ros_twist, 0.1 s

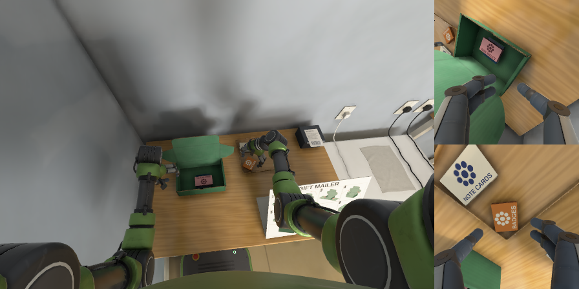R 552 -235 71, -7 5 -100, -61 -79 0, 80, tips 0 -49 145, 12 48 147, -12 48 147. L 460 167 165, 18 -38 -91, -40 82 -42, 35, tips 0 27 146, 12 -26 147, -12 -25 147. Base. Camera 102 -8 1022, 51 -5 -86, -10 -99 0

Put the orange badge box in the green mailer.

right_twist: {linear: {x: 0.000, y: 0.000, z: 0.000}, angular: {x: 0.00, y: 0.00, z: 0.00}}
right_gripper: {position: 0.080}
right_thumb: {thumb_x: 0.000, thumb_y: 0.000, thumb_z: 0.000}
right_index: {index_x: 0.000, index_y: 0.000, index_z: 0.000}
right_middle: {middle_x: 0.000, middle_y: 0.000, middle_z: 0.000}
left_twist: {linear: {x: -0.004, y: 0.001, z: 0.002}, angular: {x: 0.00, y: 0.00, z: 0.00}}
left_gripper: {position: 0.035}
left_thumb: {thumb_x: 0.000, thumb_y: 0.000, thumb_z: 0.000}
left_index: {index_x: 0.000, index_y: 0.000, index_z: 0.000}
left_middle: {middle_x: 0.000, middle_y: 0.000, middle_z: 0.000}
cmd_vel: {linear: {x: 0.000, y: 0.000}, angular: {z: 0.00}}
